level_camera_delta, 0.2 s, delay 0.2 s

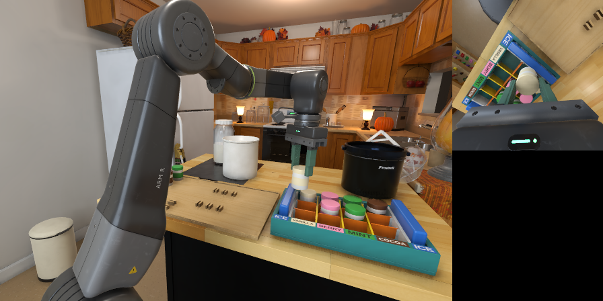R 214 180 587, -1 100 0, -36 0 93, 46. Base. Camera 337, 0 22 98, 100 -2 0

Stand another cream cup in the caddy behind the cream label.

R523517492500500499496 B500500500
